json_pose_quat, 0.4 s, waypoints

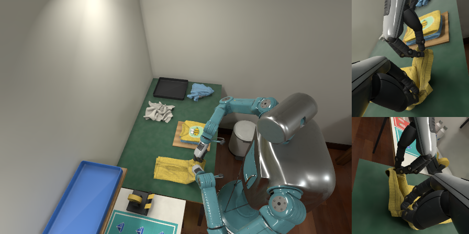R 392 -56 114, -10 1 -99, 63 78 -6, 0, tips 15 43 122, 24 54 124, 3 55 123. L 392 54 114, -10 -1 -99, -61 79 6, 0, tips 13 -42 123, 21 -54 125, 4 -52 124. Base. Camera 397 477 1195, 15 -60 -78, -98 -17 -5
{"right": {"position": [0.392, -0.056, 0.114], "rotation": [0.049, -0.334, -0.941, 0.012], "gripper": 0.000, "thumb": [0.015, 0.043, 0.122], "index": [0.024, 0.054, 0.124], "middle": [0.003, 0.055, 0.123]}, "left": {"position": [0.392, 0.054, 0.114], "rotation": [0.050, 0.324, -0.945, -0.013], "gripper": 0.000, "thumb": [0.013, -0.042, 0.123], "index": [0.021, -0.054, 0.125], "middle": [0.004, -0.052, 0.124]}, "base": [0.000, 0.000, 0.000]}

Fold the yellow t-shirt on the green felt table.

{"right": {"position": [0.414, -0.058, 0.127], "rotation": [0.067, -0.331, -0.941, 0.022], "thumb": [0.020, 0.071, 0.107], "index": [0.019, 0.036, 0.115], "middle": [0.005, 0.047, 0.119]}, "left": {"position": [0.415, 0.054, 0.127], "rotation": [0.066, 0.322, -0.944, -0.023], "thumb": [0.020, -0.073, 0.107], "index": [0.019, -0.031, 0.114], "middle": [0.005, -0.043, 0.120]}}
